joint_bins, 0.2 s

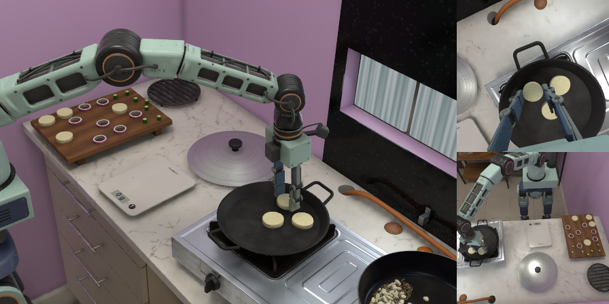R joints 34 61 1 49 2 67 -29, 605 -378 148, 7 0 -100, -10 -99 0, 47. Torso joints 444. Base. Camera -231 -1235 1101, 50 65 -57, 80 -60 2

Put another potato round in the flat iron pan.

128 129 128 129 128 126 128 100 128 128 128 128
